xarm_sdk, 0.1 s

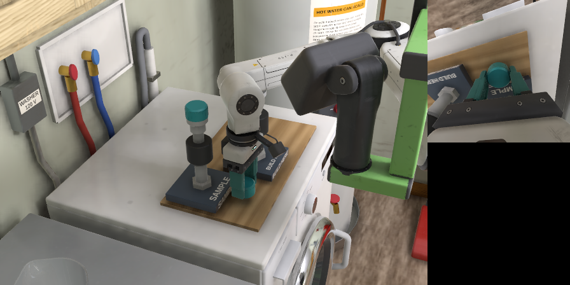R 718 -109 53, 0 0 -100, 9 100 0, 47. Base. Camera 348 756 799, 38 -74 -56, -90 -42 -5
arm.set_servo_cartesian([718.1, -109.0, 53.1, 180.0, -0.1, 175.0])
arm.set_gripper_position(424)
base.move(0.0, 0.0, 0.0)

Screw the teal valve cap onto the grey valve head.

arm.set_servo_cartesian([718.9, -113.3, 106.8, 180.0, -0.2, 175.0])
arm.set_gripper_position(331)
